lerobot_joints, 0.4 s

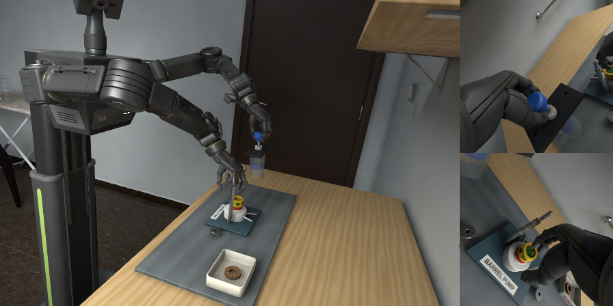R joints 100 15 -117 99 54 -66 89, 544 -5 106, 2 -14 -99, 99 13 0, 45, tips 13 11 105, 20 68 105, 5 68 105, -9 34 55, -18 34 49. L joints 119 53 -123 110 70 -41 50, 571 185 226, 12 -5 -99, -93 34 -13, 19, tips 12 -22 104, 20 -55 105, 6 -51 104, -8 -36 47, -18 -35 42. Torso joints 758. Base. Camera 803 -817 503, -30 90 -32, 93 34 10
{"right_j1.pos": 100.1, "right_j2.pos": 14.7, "right_j3.pos": -117.4, "right_j4.pos": 99.2, "right_j5.pos": 54.5, "right_j6.pos": -65.9, "right_j7.pos": 88.8, "right_grip.pos": 55, "right_thumb_x.pos": 12.8, "right_thumb_y.pos": 10.5, "right_thumb_z.pos": 104.8, "right_index_x.pos": 20.4, "right_index_y.pos": 67.8, "right_index_z.pos": 105.4, "right_middle_x.pos": 5.0, "right_middle_y.pos": 67.7, "right_middle_z.pos": 105.2, "right_ring_x.pos": -8.6, "right_ring_y.pos": 34.2, "right_ring_z.pos": 55.1, "right_little_x.pos": -18.1, "right_little_y.pos": 33.5, "right_little_z.pos": 48.7, "left_j1.pos": 118.9, "left_j2.pos": 52.6, "left_j3.pos": -122.7, "left_j4.pos": 110.0, "left_j5.pos": 70.0, "left_j6.pos": -40.8, "left_j7.pos": 49.7, "left_grip.pos": 23, "left_thumb_x.pos": 12.3, "left_thumb_y.pos": -21.9, "left_thumb_z.pos": 104.4, "left_index_x.pos": 19.8, "left_index_y.pos": -55.3, "left_index_z.pos": 105.4, "left_middle_x.pos": 5.8, "left_middle_y.pos": -51.0, "left_middle_z.pos": 104.3, "left_ring_x.pos": -8.4, "left_ring_y.pos": -36.2, "left_ring_z.pos": 47.1, "left_little_x.pos": -18.2, "left_little_y.pos": -35.2, "left_little_z.pos": 42.4, "t1.pos": 758.2, "forward.pos": 0.0, "left.pos": 0.0, "turn_left.pos": 0.0}

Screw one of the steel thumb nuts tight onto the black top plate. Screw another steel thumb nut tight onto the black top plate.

{"right_j1.pos": 100.9, "right_j2.pos": 30.8, "right_j3.pos": -119.9, "right_j4.pos": 118.8, "right_j5.pos": 45.1, "right_j6.pos": -65.1, "right_j7.pos": 99.8, "right_grip.pos": 56, "right_thumb_x.pos": 12.9, "right_thumb_y.pos": 10.5, "right_thumb_z.pos": 104.8, "right_index_x.pos": 20.4, "right_index_y.pos": 67.9, "right_index_z.pos": 105.4, "right_middle_x.pos": 5.0, "right_middle_y.pos": 67.8, "right_middle_z.pos": 105.2, "right_ring_x.pos": -8.7, "right_ring_y.pos": 34.2, "right_ring_z.pos": 55.3, "right_little_x.pos": -18.1, "right_little_y.pos": 33.6, "right_little_z.pos": 49.2, "left_j1.pos": 127.5, "left_j2.pos": 45.1, "left_j3.pos": -116.5, "left_j4.pos": 104.9, "left_j5.pos": 86.9, "left_j6.pos": -49.3, "left_j7.pos": 44.4, "left_grip.pos": 4, "left_thumb_x.pos": 13.1, "left_thumb_y.pos": -32.2, "left_thumb_z.pos": 102.1, "left_index_x.pos": 18.9, "left_index_y.pos": -46.6, "left_index_z.pos": 102.5, "left_middle_x.pos": 5.7, "left_middle_y.pos": -48.3, "left_middle_z.pos": 103.1, "left_ring_x.pos": -8.6, "left_ring_y.pos": -35.5, "left_ring_z.pos": 47.0, "left_little_x.pos": -17.9, "left_little_y.pos": -35.3, "left_little_z.pos": 42.3, "t1.pos": 758.5, "forward.pos": -0.2, "left.pos": 0.0, "turn_left.pos": 0.0}
